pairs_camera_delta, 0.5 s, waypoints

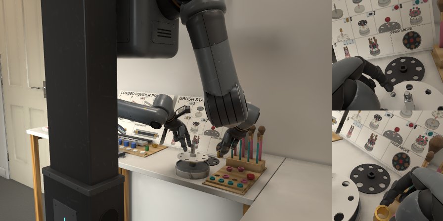R 226 168 1124, -38 90 21, 26 -12 96, 9, tips 16 28 123, 25 63 125, 6 44 63, -13 42 56. L 82 148 1162, 31 95 6, -20 13 -97, 25, tips 17 -18 124, 26 -76 125, 6 -44 74, -13 -40 66. Base. Camera 1250, 1 -99 -17

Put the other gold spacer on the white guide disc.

R: position x=-79 y=-67 z=+4 rotation rx=-0.1 ry=+0.0 rz=+0.5 grip=-9 thumb thumb_x=+2 thumb_y=+10 thumb_z=-2 index index_x=-1 index_y=-9 index_z=-3 middle middle_x=+0 middle_y=+0 middle_z=+0 ring ring_x=+0 ring_y=+0 ring_z=+0 | L: position x=+11 y=-27 z=+123 rotation rx=+2.9 ry=+3.3 rz=+7.2 grip=-2 thumb thumb_x=+0 thumb_y=-1 thumb_z=+0 index index_x=+0 index_y=+3 index_z=+0 middle middle_x=+0 middle_y=+0 middle_z=+0 ring ring_x=+0 ring_y=+0 ring_z=+1 | base forward=+0 left=+0 turn_left=+0.0
